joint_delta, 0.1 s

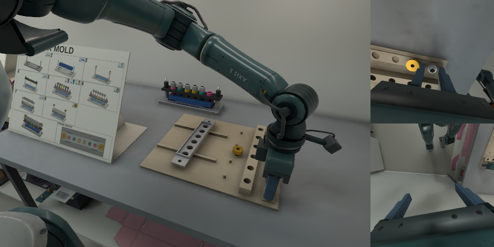R joints -39 137 81 112 -46 101 -110, 317 -153 492, 0 0 -100, 0 100 0, 110. L joints 47 61 -73 100 -114 73 21, 406 321 31, 0 0 -100, -33 -94 0, 34. Torso joints 491. Base. Camera 246 -42 425, -7 84 -54, 100 8 0

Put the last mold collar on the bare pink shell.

L496498499496496495499500 B500500500
